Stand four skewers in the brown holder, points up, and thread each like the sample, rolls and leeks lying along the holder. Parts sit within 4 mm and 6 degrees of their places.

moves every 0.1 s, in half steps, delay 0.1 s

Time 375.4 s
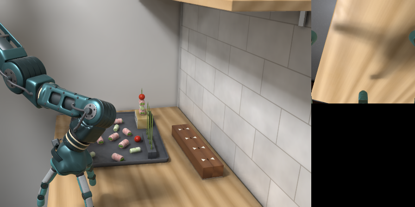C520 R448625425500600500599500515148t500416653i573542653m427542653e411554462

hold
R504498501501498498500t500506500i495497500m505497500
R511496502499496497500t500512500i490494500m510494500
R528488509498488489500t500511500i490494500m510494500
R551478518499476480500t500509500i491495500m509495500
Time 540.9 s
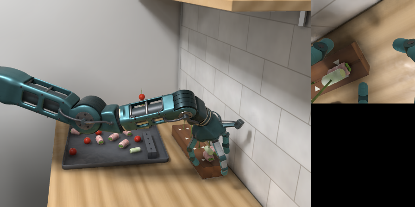C520 R545622469527596507432524431102t500441653i552530653m449530653e453582461

R500520500
R497532501
R497538501
R500534500
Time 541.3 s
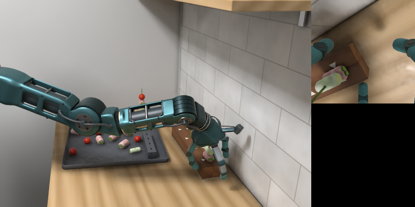C520 R545627469526596507431524431102t500441653i552530653m449530653e452583461

R500526500502500501500t500504500i498499500m501499500
R500516500t500509500i493496500m506496500
R500510500t500512500i490494500m510494500
R500506500i490494500m510494500
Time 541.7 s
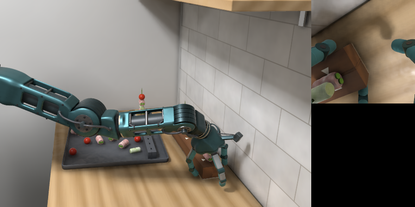C520 R545632469526596508431524431093t500447653i548528653m452528653e452584461

Rt500499500i499500500m500500499
Rt500503499i496498499m504498499
Rt500509498i491495498m510494498
Rt500513498i485492497m515491498
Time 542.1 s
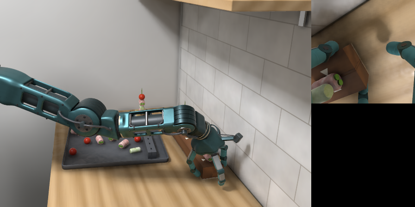C520 R545633469526596508431524431082t500449652i541524652m457525652e452584461

hold
Rt500518498i488493498m519489497
Ri493496499
hold
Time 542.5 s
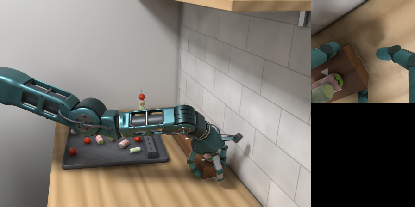C520 R545633470526596508431524431068t500451652i526515649m458524652e452584461

Rt500516498i499500500m517490497
Rt500513498i504502501m514492498
Rt500510499i508505502m510494499
R499500502t500509499i509505502m508495499
R497500508t500510499i505503501m510494499
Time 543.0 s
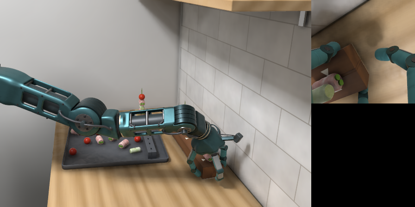C520 R545633470526596507431524431069t500451653i527516650m458524652e452584461

R494500520t500513498i497499499m515492497
R490500532t500517497i492495498m519489496
R487500544i492495498
R485500555t500517497
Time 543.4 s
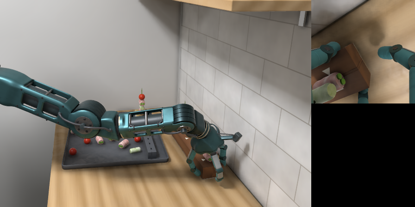C520 R545633471526596507431523432070t500451653i529517650m458524652e451586462

R486500556501498498500t500515497i499500500m516491497
R489500553t500512498i505503501m512493498
R489500548t500509499i508505502m509495499
R490500544t500507499i509505502m507496499
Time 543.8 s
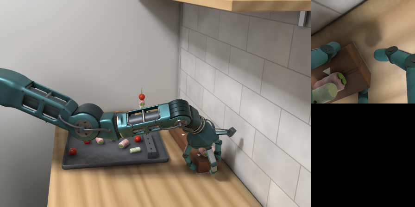C520 R542633480526596506431523431067t500452652i525514649m458524652e450590467

R492500533t500509499i505503501m509495499
R493500524t500512498i497498499m514492498
R496500517t500516498i491495498m519489497
Rt500516497m520489496
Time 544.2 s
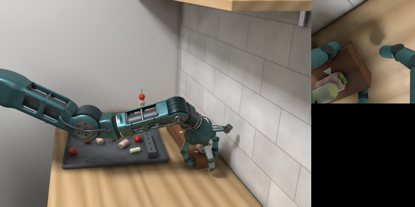C520 R541633485526596507431523431073t500452653i532519651m457525652e449592469

hold
Rt500513498i501501500m516491498
hold
Rt500520496i494496498m525486494
